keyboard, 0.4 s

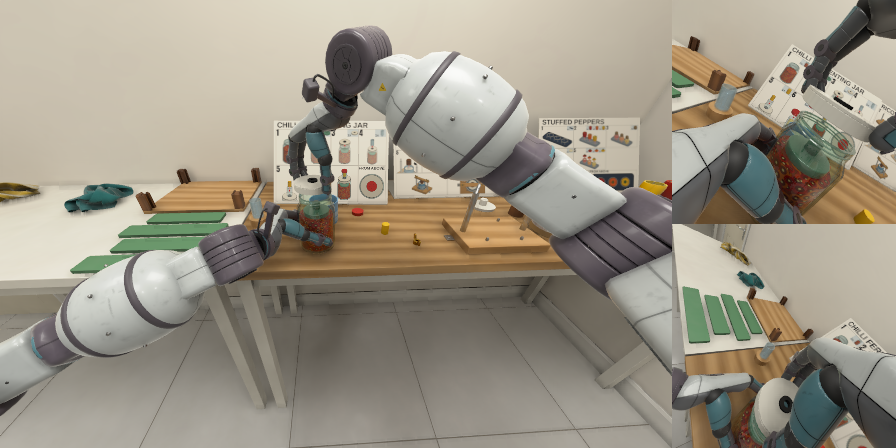R -57 192 501, 1 100 0, -68 0 73, 80, tips 21 6 153, 30 107 154, 6 107 154. L -56 334 500, 77 47 43, 49 0 -87, 89, tips 22 -2 155, 30 -111 155, 6 -112 155. Camera 380, 0 53 85, 100 0 0

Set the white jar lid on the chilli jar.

R> f2 s1 x15 L> x15
